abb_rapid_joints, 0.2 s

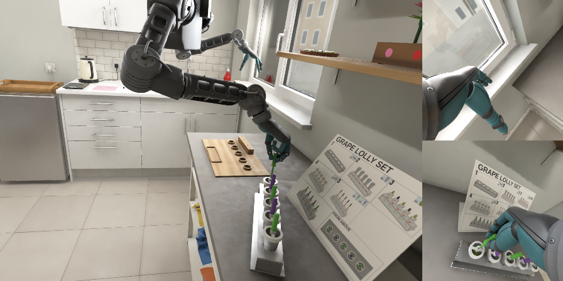R joints -10 56 -18 115 16 -57 57, 452 -369 190, 2 1 -100, 96 -26 2, 4, tips 15 36 124, 24 54 126, 6 55 125, -10 42 56. L joints -45 39 55 133 64 -74 -3, 323 499 383, 0 0 -100, -100 0 0, 96, tips 15 12 123, 21 -106 124, 4 -106 125, -13 -107 122. Torso joints 635. Base. Camera 334 -1195 553, -12 92 -37, 98 16 8
T_ROB_R: MoveAbsJ [-10.2,55.9,-17.6,114.5,15.9,-56.6,57.4], vmax, fine, tool0;
T_ROB_R: g_MoveTo 3.9;
T_ROB_R: Set_thumb [14.9,35.6,124.4];
T_ROB_R: Set_index [24.4,53.6,125.6];
T_ROB_R: Set_middle [5.7,55.4,125.1];
T_ROB_R: Set_ring [-9.9,42.1,55.7];
T_ROB_L: MoveAbsJ [-44.5,38.9,55.3,132.8,64.4,-73.8,-2.6], vmax, fine, tool0;
T_ROB_L: g_MoveTo 96.0;
T_ROB_L: Set_thumb [15.0,12.0,123.1];
T_ROB_L: Set_index [21.1,-105.7,124.2];
T_ROB_L: Set_middle [4.0,-106.2,125.3];
T_ROB_L: Set_ring [-12.5,-106.9,121.5];
Set_torso [634.8];
Set_base [0.0,0.0,0.0];

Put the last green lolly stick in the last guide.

T_ROB_R: MoveAbsJ [-10.3,55.6,-17.8,114.2,15.5,-56.3,57.5], vmax, fine, tool0;
T_ROB_R: g_MoveTo 0.0;
T_ROB_R: Set_thumb [15.8,44.3,122.1];
T_ROB_R: Set_index [22.9,48.4,123.7];
T_ROB_R: Set_middle [5.5,50.8,122.9];
T_ROB_R: Set_ring [-9.9,42.2,55.6];
